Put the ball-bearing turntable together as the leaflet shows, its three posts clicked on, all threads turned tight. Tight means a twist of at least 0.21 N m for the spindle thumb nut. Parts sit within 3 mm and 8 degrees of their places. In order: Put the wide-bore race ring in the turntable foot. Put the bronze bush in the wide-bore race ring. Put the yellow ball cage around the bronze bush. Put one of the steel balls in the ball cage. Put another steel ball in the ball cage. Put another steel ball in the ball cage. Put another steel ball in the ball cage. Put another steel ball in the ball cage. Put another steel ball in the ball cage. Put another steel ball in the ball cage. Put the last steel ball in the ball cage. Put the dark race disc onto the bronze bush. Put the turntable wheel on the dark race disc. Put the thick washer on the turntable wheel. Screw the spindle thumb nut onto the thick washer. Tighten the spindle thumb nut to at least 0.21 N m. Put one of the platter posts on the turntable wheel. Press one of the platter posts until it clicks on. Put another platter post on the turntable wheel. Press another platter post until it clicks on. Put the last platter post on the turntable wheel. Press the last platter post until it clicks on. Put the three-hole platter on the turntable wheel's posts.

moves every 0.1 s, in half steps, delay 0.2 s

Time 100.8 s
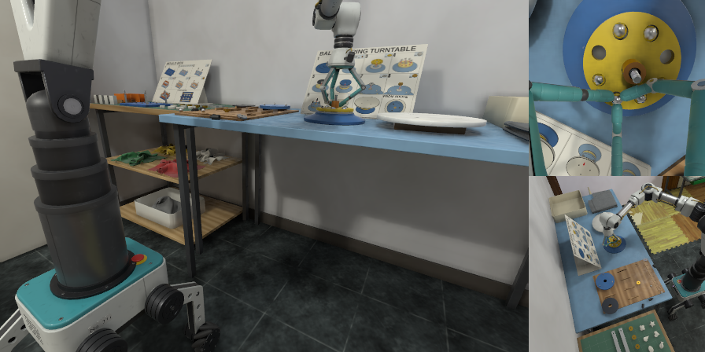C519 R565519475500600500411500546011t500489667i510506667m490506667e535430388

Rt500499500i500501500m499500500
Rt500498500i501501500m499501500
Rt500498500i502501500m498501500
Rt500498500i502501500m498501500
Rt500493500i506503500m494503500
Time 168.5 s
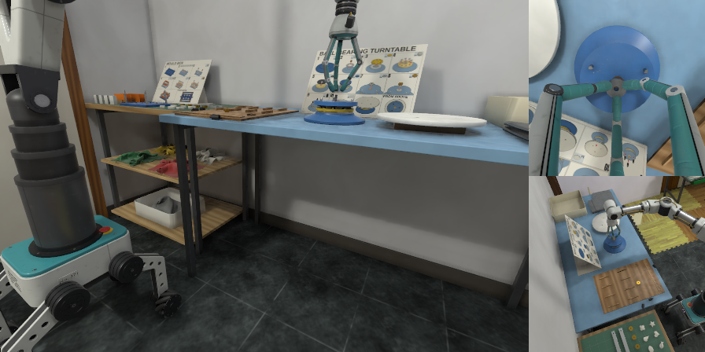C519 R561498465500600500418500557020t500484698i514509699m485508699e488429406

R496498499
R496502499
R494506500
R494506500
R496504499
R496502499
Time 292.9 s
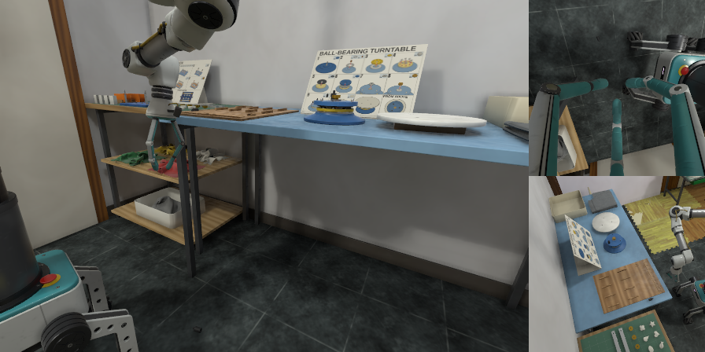C519 R422560438490599487405487472032t500478699i519511700m481511699e477460375

R516590475504624499500
R516590475504626499500
R516590477504626499500e475564420
R517590479503626497500
R517590479503626497500
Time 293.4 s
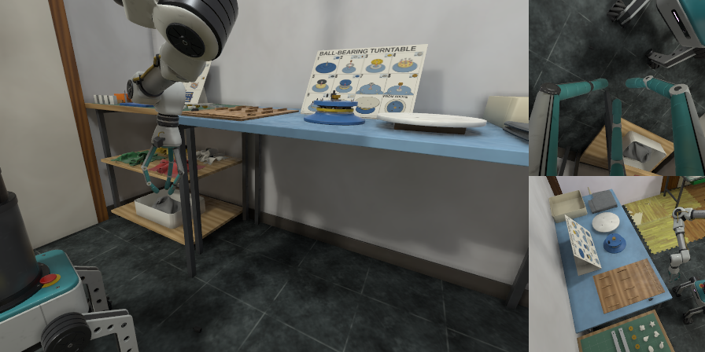C519 R425578434485599501415487552032t500478699i519511700m481511699e475474358

R517590481501626498500
R516590483503626497500
R519590484503626495500
R517592487503626495500e440578465
R518590489501626496500e437576476
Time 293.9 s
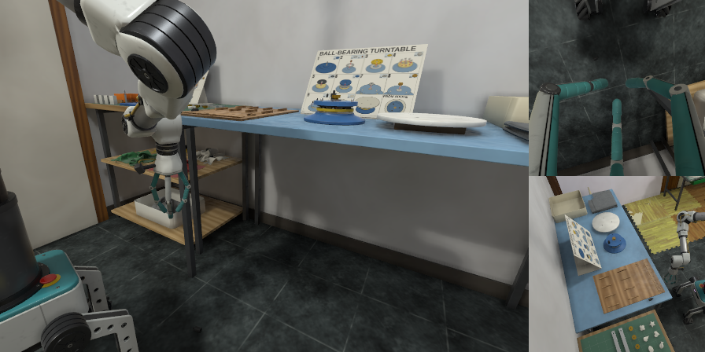C519 R429596431493599512483487598032t500478699i519511700m481511699e468488346

R518590491501626496500e432576486
R521590492499626496500e426576494
R521590492499626496500e421576501
R521590494499626496500e418574510
R521590494499624496500e416572519
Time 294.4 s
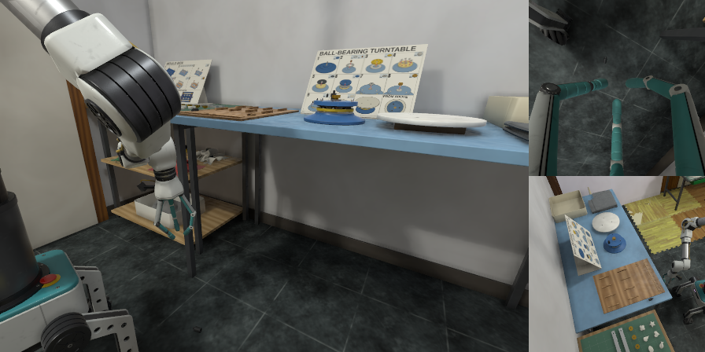C519 R434614429506599512561487578032t500478699i519511700m481511699e456503341

R522588496499622498500e414566528
R524586495498618499500e417560536
R520576497498606499500e426548539
R516564498497590497500e437538541
R512546499499568496500
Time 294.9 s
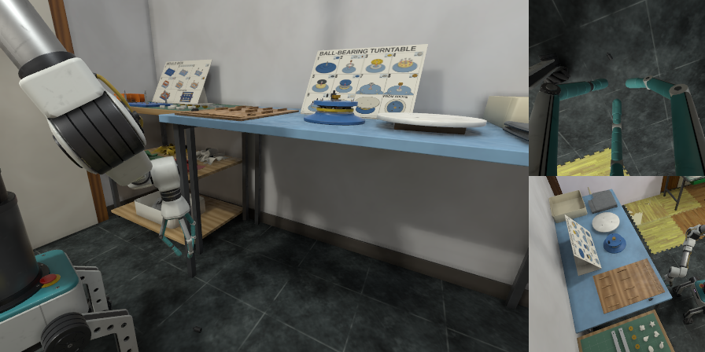C519 R440632428513599502599487508032t500478699i519511700m481511699e440517345

R508530500499548498500
R504518499
hold
hold
R500498500
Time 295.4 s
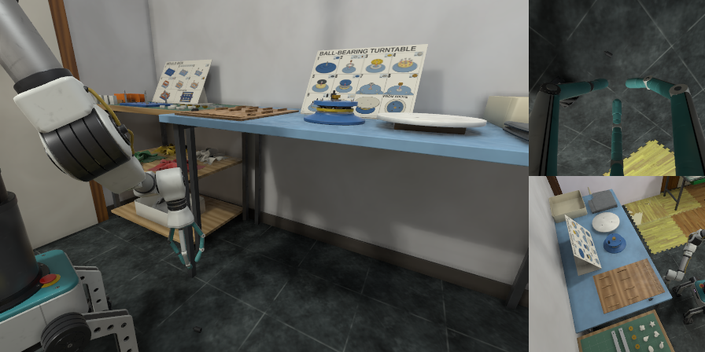C519 R442640427513599495594486469032t500478699i519511700m481511699e430522351

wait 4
R500496500
hold
hold
R498500501
R498508501e482520497
R496522499e469538494
R495536495e460558492
R496550495e459568493
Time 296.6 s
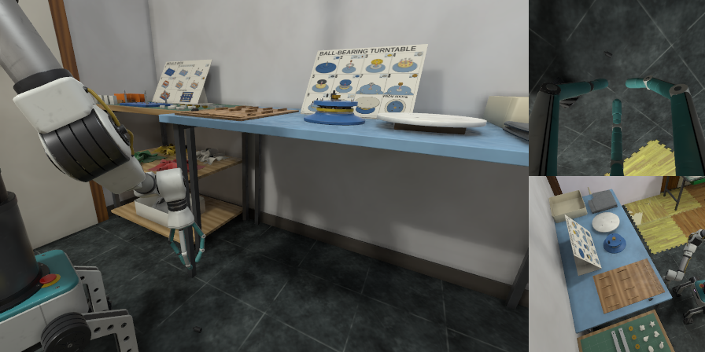C519 R442641427513599496594486469032t500478699i519511700m481511699e429523352

R496562495e456574498
R495564495498500501500e461574501
R497564497e467574501
R497558497e475572499
R497558497e477572498
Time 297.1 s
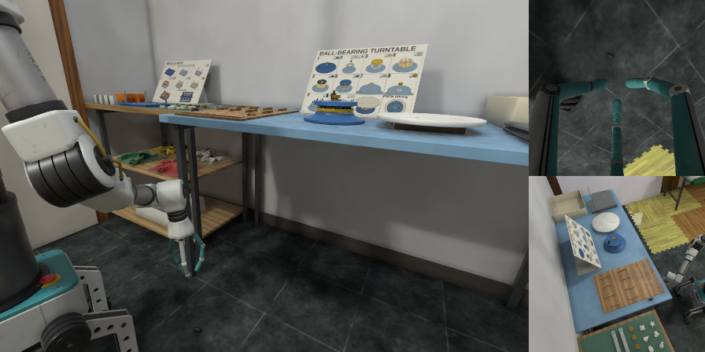C519 R441651426512599495594487469032t500478699i519511700m481511699e421535350

R498556499e479570500
R498556499e481568499
R498556499e482568501
R499554498e483566499
R497556497e480566502
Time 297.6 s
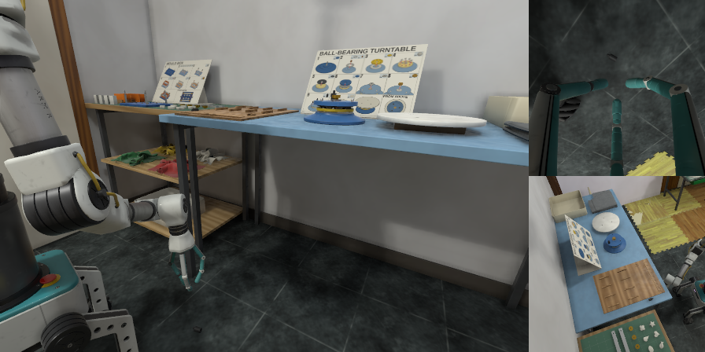C519 R440663426512599495594487469032t500478699i519511700m481511699e417549350

R498554499e482564501
R498554501e480564503
R500552500e482564503
R500552500e480564503
R500554500e477564506
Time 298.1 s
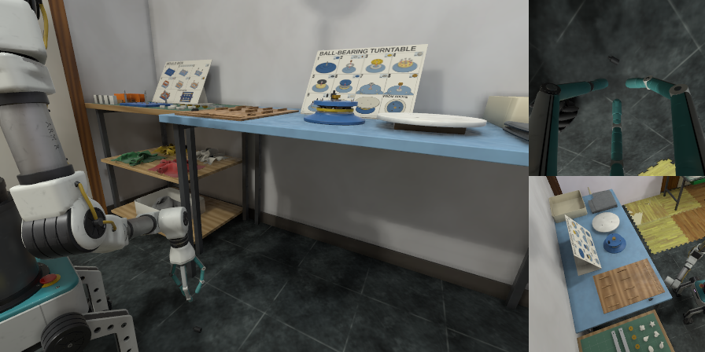C519 R440674426512599495594487469032t500478699i519511700m481511699e413562350

R500552500e477562506
R500552500e475562509
R502552501e474560509
R501550504e470560512
R503548503e466560514
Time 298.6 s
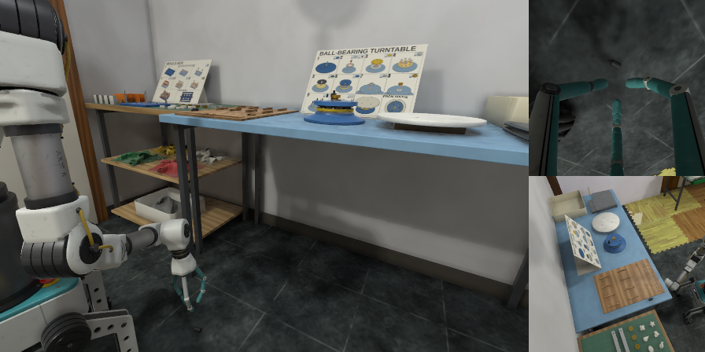C519 R440685425512599495594487469032t500478699i519511700m481511699e409574350

R505542505501502498500e464558512
R505532505e461552515
R507520504501500496500e459536518
R505506505e466520518
Re477506515
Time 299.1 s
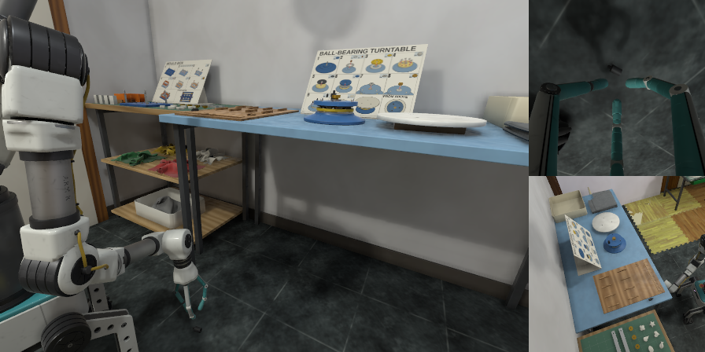C519 R441694426512599495594487468032t500478699i519511700m481511699e402585353

hold
hold
hold
hold
hold
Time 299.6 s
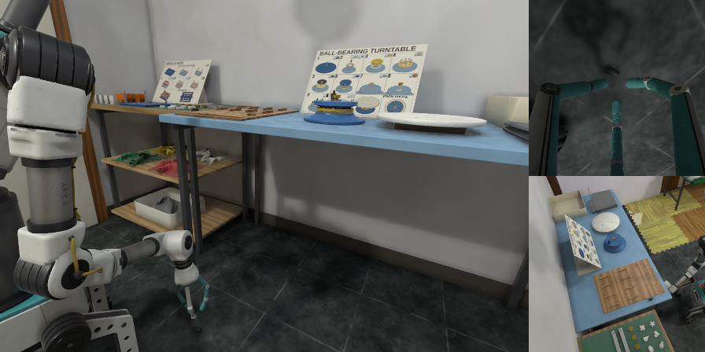C519 R442695427513599495594486468032t500478699i519511700m481511699e397587355

R496522501
R492544502
R489566505
R489572505
R491562505
R492548502502500501500
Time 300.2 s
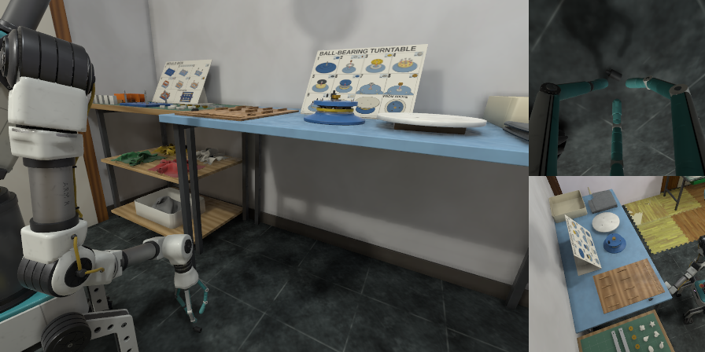C519 R441700427513599495594486468032t500478699i519511700m481511699e398588357

R494530502
hold
R498504501
hold
hold
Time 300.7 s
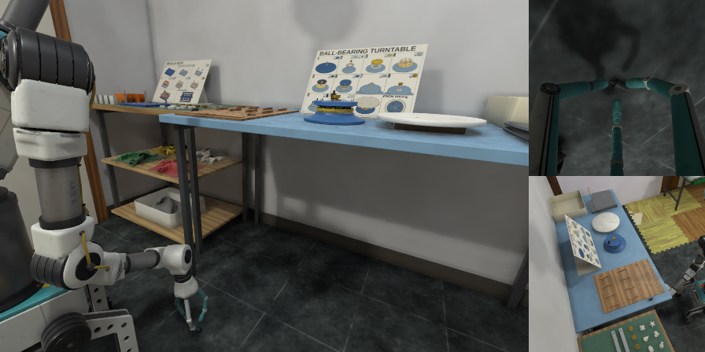C519 R440710428513599496594486468032t500478699i519511700m481511699e399589362

hold
R501514498
R503528497
R506536498
R506532498
R504520499499500498500
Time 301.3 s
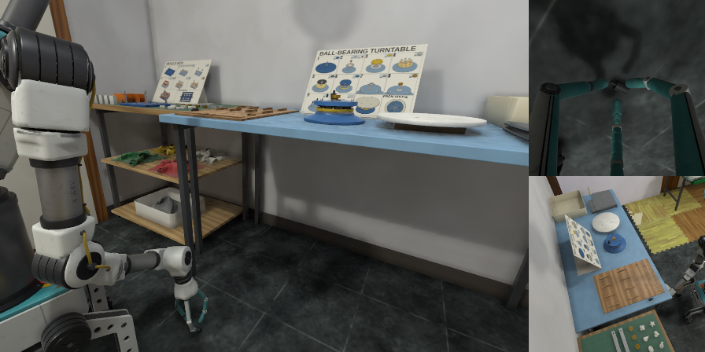C519 R440712428513599496594487468032t500478699i519511700m481511699e399589363

hold
hold
hold
hold
R500500500t500503500i495497501m504497501
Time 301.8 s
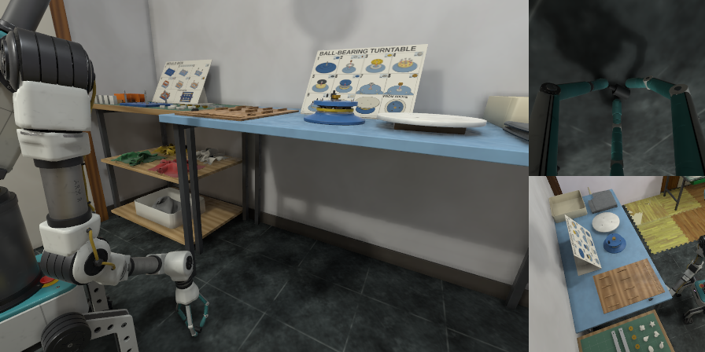C519 R441716428513599496594486468032t500478699i519511700m481511699e400589366

Rt500505501
Ri495497501m505497501
Rt500505500i494496499m506497499
Ri495497499m506497499
Rt500503498i493496498m508496498
Rt500501498i490496497
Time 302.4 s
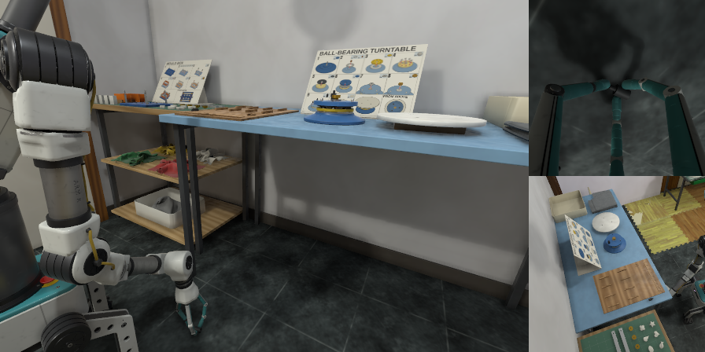C519 R441716428513599496594486468021t500482700i514507701m486508700e400589366

Rt500499498i489496496m509497498
Rt500498499i489497496
Ri488498497m511499498
Rt500499501i489500497m513500497
hold
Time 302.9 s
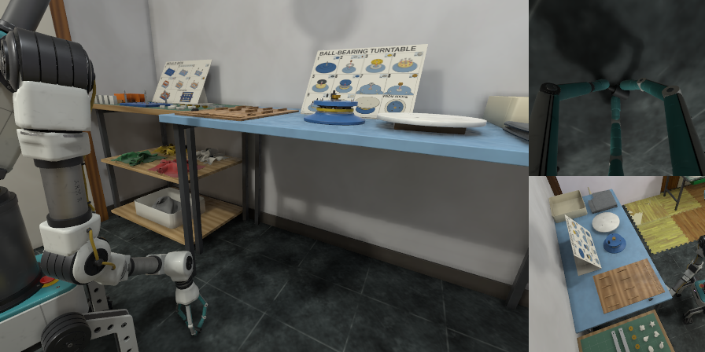C519 R441716428513599496594486468020t500479698i512505699m486506701e400589366

hold
Rt500501501i497499500
R500498500t500502501i495499500
R500488500t500503501i492498499e507502494
R500476500i489499497m510499497
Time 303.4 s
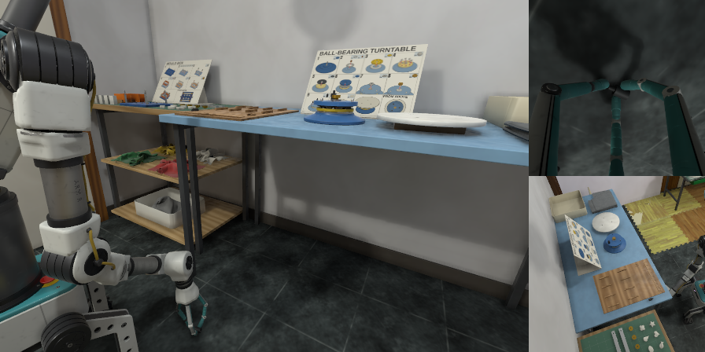C519 R441716428513599496594486468020t500480699i513506700m487507701e400589366

R500450500t500501500i487499497m508499498
R499426498t500500499i486501497
R500408500
R499406498t500499500i495498498
R500418500t500499500i495496497e491494469
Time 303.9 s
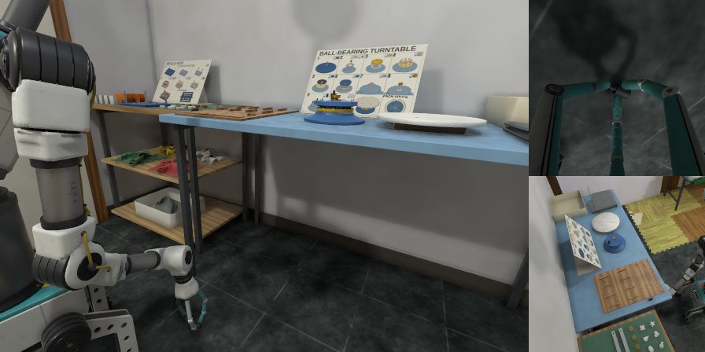C519 R441709428513599496594486468020t500481700i513508702m487508701e399589362

R499438498i494495497m509499497e496496478
R500462500i491496497m507499498
R499480498i488498497
Ri486501497m506499499
hold
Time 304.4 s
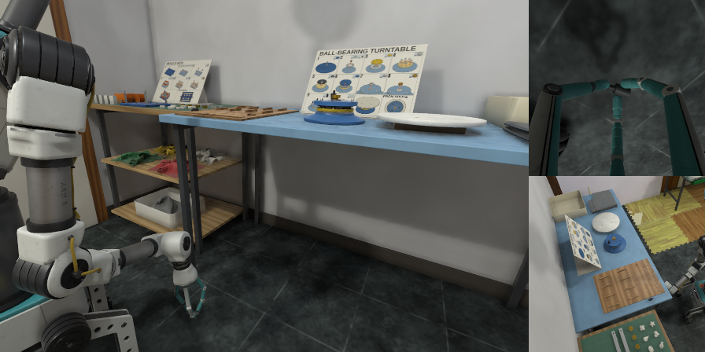C519 R441696428513599496594486468020t500480700i515505701m489508701e397587355

hold
hold
R501494502
R504486505e485492514
R504474507e475482522
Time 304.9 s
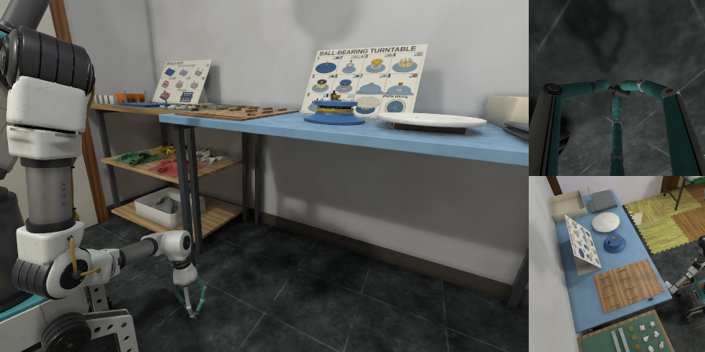C519 R441695428513599496594486468020t500480700i511506701m486509702e397587355

R504458507e466466526
R504446505501500498500e463454525
R503434503e463446523
R503426503e462442521
R501426502e468442519
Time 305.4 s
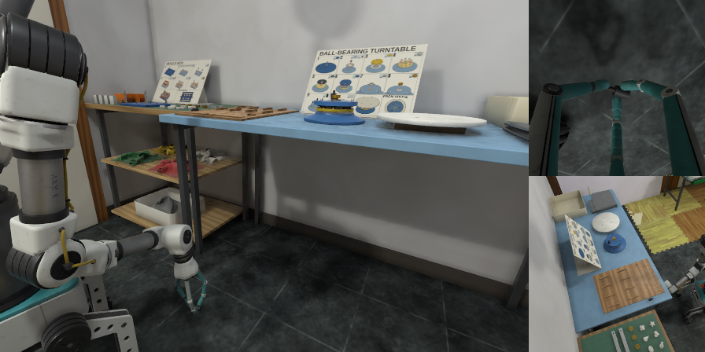C519 R442688429514599496594486468020t500480700i511506701m486509702e392583358

R500432500e474442518
R500440500e481442516
R500440500e484442517
R500440500e485442514
R498440501e485442514
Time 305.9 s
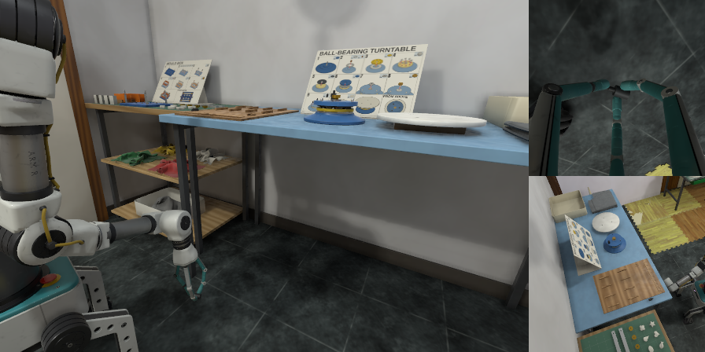C519 R443675430515599497594485468020t500480700i511506701m486509702e386572361

R498444501e487442514
R498442499e487442512
R498444499e489442511
R498444499e491442511
R497446497e491440511
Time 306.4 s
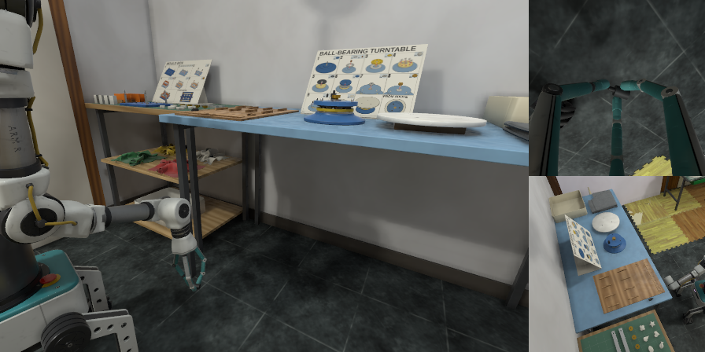C519 R442664430515599497594485468020t500480700i511506701m486509702e383561363

R498444499e491438513
R497442497e489436513
R497440497e489436513
R495442497e489436513
R495440497498500501500e490436515
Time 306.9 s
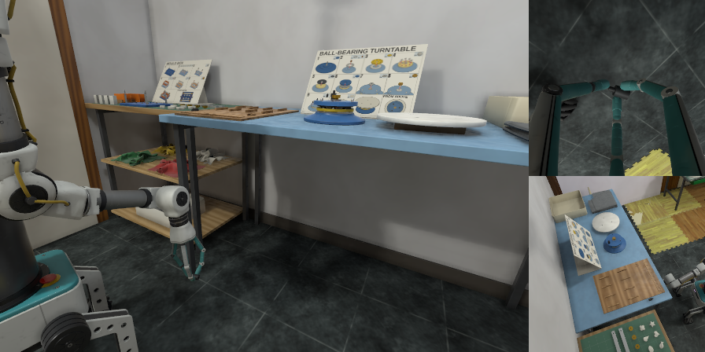C519 R442654429514599497594485468020t500480700i511507701m486509702e380549365

R495444497e490436515
R495448497e490436517
R495456495499500502500e495436518
R495468495e495446518
R495480495e494464516
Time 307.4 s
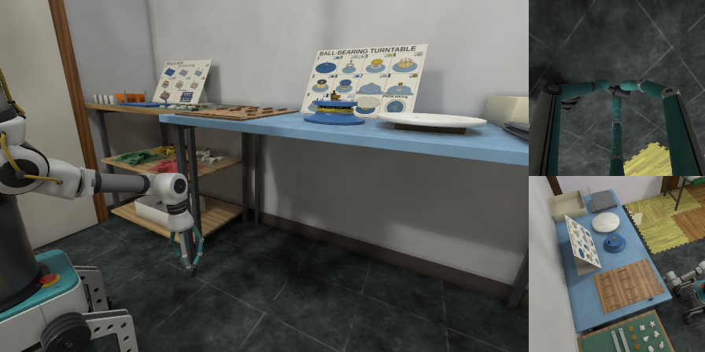C519 R442643429514599496594485468020t500480700i511507701m486509702e378537368

Re493482512
hold
hold
R498496501
hold
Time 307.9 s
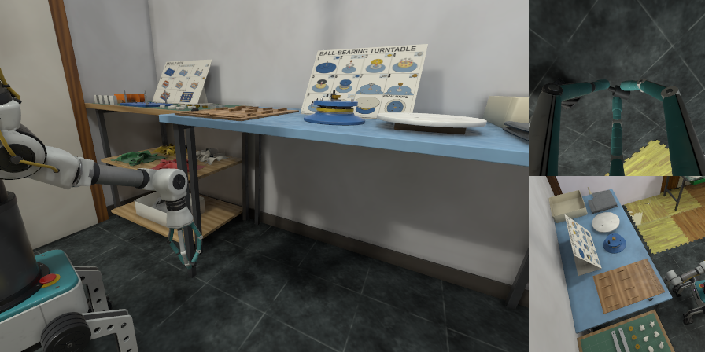C519 R441640428513599496594486468020t500480700i511507701m486509702e376530370

hold
R499474498500482500500
R501448496500460500500
R504414491501434502500
R505392488499416502500
R504378486499404502500e515512413
